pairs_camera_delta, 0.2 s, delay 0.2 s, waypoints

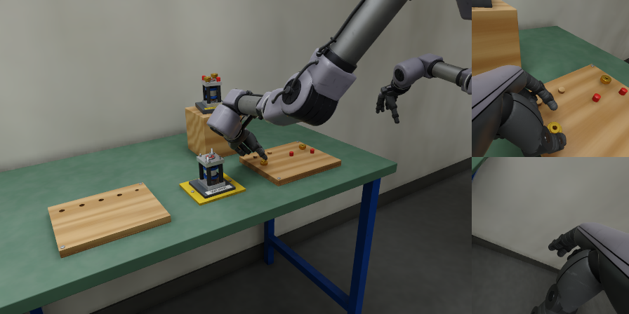R 581 -161 1393, 22 85 48, -17 -45 88, 96, tips 15 -12 123, 26 105 124, 5 106 125, -16 106 122, -40 102 103. L 83 -11 1174, 66 66 36, 20 31 -93, 21, tips 15 -22 125, 23 -71 126, 5 -44 75, -11 -40 66, -27 -38 60. Base. Camera 1365, -3 -92 -40

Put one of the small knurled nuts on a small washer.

R: rotation rx=-0.3 ry=-0.4 rz=-0.2 thumb thumb_x=+0 thumb_y=+0 thumb_z=+0 index index_x=+0 index_y=+0 index_z=+0 ring ring_x=+0 ring_y=+0 ring_z=+0 | L: position x=+1 y=+10 z=+4 grip=+1 thumb thumb_x=+0 thumb_y=+0 thumb_z=+0 index index_x=+0 index_y=-1 index_z=+0 middle middle_x=+0 middle_y=+0 middle_z=+0 ring ring_x=+0 ring_y=+0 ring_z=+0 little little_x=+0 little_y=+0 little_z=+0
